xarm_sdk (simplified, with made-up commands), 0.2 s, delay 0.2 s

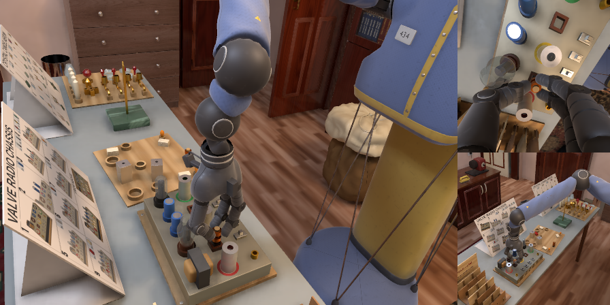R 833 151 106, -4 1 -100, -95 -32 3, 7, tips 0 -16 176, 15 12 177, -15 16 178. Base. Camera 1089 617 651, -42 -72 -55, -89 46 8
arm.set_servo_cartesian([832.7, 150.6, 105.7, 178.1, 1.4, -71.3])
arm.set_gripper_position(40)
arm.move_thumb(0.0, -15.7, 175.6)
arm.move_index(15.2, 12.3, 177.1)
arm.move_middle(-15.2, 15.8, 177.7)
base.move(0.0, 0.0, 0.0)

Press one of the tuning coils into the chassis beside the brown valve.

arm.set_servo_cartesian([833.4, 151.6, 94.4, 176.0, 1.0, -71.1])
arm.set_gripper_position(0)
arm.move_thumb(0.0, 11.5, 161.1)
arm.move_index(15.2, -7.2, 168.6)
arm.move_middle(-15.2, -8.7, 166.2)
